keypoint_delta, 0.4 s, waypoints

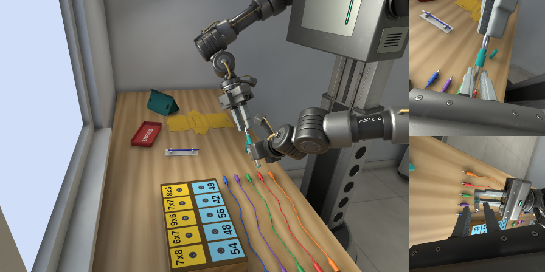R 143 408 816, 34 80 -50, 54 -60 -59, 26. L 171 470 772, -27 59 76, 90 -13 42, 13. Base. Camera 1323, 1 48 88, 100 -3 0

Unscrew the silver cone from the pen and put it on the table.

R505513493501500500501500500 L500500500488502494512498505 B500500500
